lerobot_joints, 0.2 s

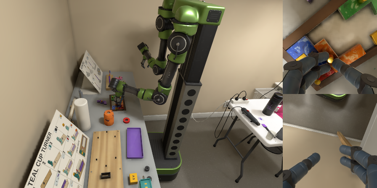R joints 63 -9 120 -42 -107 -102, 162 -531 969, 0 0 -100, 91 42 0, 34, tips 0 -26 145, 12 25 146, -12 25 146. L joints -22 2 93 41 -99 83, 413 6 877, 2 -3 -100, -55 -84 2, 3, tips 0 13 145, 12 -10 147, -12 -5 146. Torso joints 740. Base. Camera 346 1076 1726, -8 -82 -57, -100 5 8
{"right_j1.pos": 62.8, "right_j2.pos": -8.5, "right_j3.pos": 119.5, "right_j4.pos": -42.0, "right_j5.pos": -107.5, "right_j6.pos": -102.3, "right_grip.pos": 27, "right_thumb_x.pos": 0.0, "right_thumb_y.pos": -26.0, "right_thumb_z.pos": 145.4, "right_index_x.pos": 11.5, "right_index_y.pos": 25.0, "right_index_z.pos": 146.4, "right_middle_x.pos": -11.5, "right_middle_y.pos": 25.0, "right_middle_z.pos": 146.4, "left_j1.pos": -22.0, "left_j2.pos": 1.7, "left_j3.pos": 93.3, "left_j4.pos": 41.0, "left_j5.pos": -99.1, "left_j6.pos": 83.4, "left_grip.pos": 3, "left_thumb_x.pos": 0.0, "left_thumb_y.pos": 12.6, "left_thumb_z.pos": 144.9, "left_index_x.pos": 11.5, "left_index_y.pos": -10.0, "left_index_z.pos": 146.7, "left_middle_x.pos": -11.5, "left_middle_y.pos": -5.4, "left_middle_z.pos": 146.0, "t1.pos": 739.9, "forward.pos": 0.0, "left.pos": 0.0, "turn_left.pos": 0.0}

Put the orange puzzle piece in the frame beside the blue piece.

{"right_j1.pos": 62.8, "right_j2.pos": -8.5, "right_j3.pos": 119.5, "right_j4.pos": -42.1, "right_j5.pos": -107.5, "right_j6.pos": -102.3, "right_grip.pos": 27, "right_thumb_x.pos": 0.0, "right_thumb_y.pos": -26.2, "right_thumb_z.pos": 145.5, "right_index_x.pos": 11.5, "right_index_y.pos": 25.3, "right_index_z.pos": 146.2, "right_middle_x.pos": -11.5, "right_middle_y.pos": 25.4, "right_middle_z.pos": 146.2, "left_j1.pos": -22.0, "left_j2.pos": 1.6, "left_j3.pos": 93.0, "left_j4.pos": 41.0, "left_j5.pos": -98.9, "left_j6.pos": 83.1, "left_grip.pos": 0, "left_thumb_x.pos": 0.0, "left_thumb_y.pos": 10.6, "left_thumb_z.pos": 143.9, "left_index_x.pos": 11.5, "left_index_y.pos": -6.2, "left_index_z.pos": 145.3, "left_middle_x.pos": -11.5, "left_middle_y.pos": -5.7, "left_middle_z.pos": 145.9, "t1.pos": 739.9, "forward.pos": 0.1, "left.pos": 0.0, "turn_left.pos": 0.0}
